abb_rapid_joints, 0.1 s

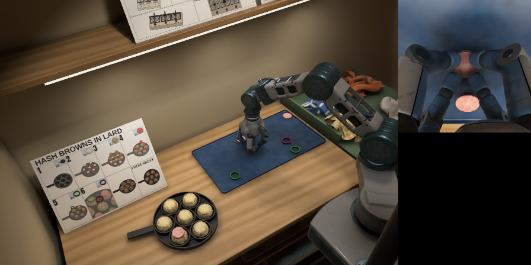R joints 41 -66 48 80 0 52 -20, 610 86 29, 0 0 -100, 71 71 0, 21, tips 0 -19 157, 21 0 157, 0 20 158, -20 0 157. Torso joints 579. Base. Camera -227 685 1024, 69 -30 -66, -47 -88 -9
MoveAbsJ [41.1,-65.6,48.2,79.6,-0.2,52.2,-20.4], vmax, fine, tool0;
g_MoveTo 20.9;
Set_thumb [0.0,-19.5,157.5];
Set_index [20.9,0.0,157.3];
Set_middle [0.0,20.4,157.6];
Set_ring [-20.0,0.0,157.5];
Set_torso [578.6];
Set_base [0.0,0.0,0.0];

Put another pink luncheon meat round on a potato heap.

MoveAbsJ [41.0,-65.6,47.3,79.7,-0.2,53.0,-20.4], vmax, fine, tool0;
g_MoveTo 6.4;
Set_thumb [0.0,-13.7,154.6];
Set_index [12.6,0.0,153.3];
Set_middle [0.0,11.7,153.5];
Set_ring [-12.0,0.0,153.4];
